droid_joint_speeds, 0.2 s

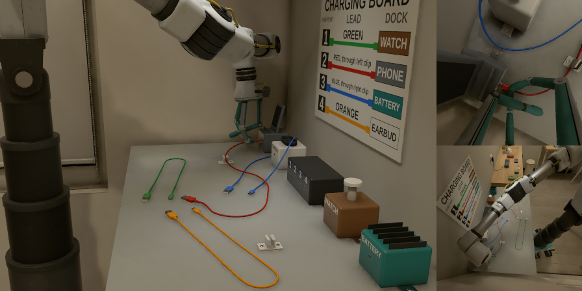R joints 56 -1 -62 49 -141 86 62, 605 76 8, 9 -9 -99, -94 32 -12, 38, tips 0 63 146, 7 4 170, -4 4 170. Torso joints 447. Base. Camera -8 -1017 362, 40 88 -27, 91 -41 0

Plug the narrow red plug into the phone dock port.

[-0.02, 0.03, -0.02, 0.08, 0.00, 0.02, 0.04, 0.76, 0.000, 0.000, 0.000, 0.000, 0.000, 0.000, 0.000, 0.000, 0.000, 0.000, 0.000, 0.000, 0.00]
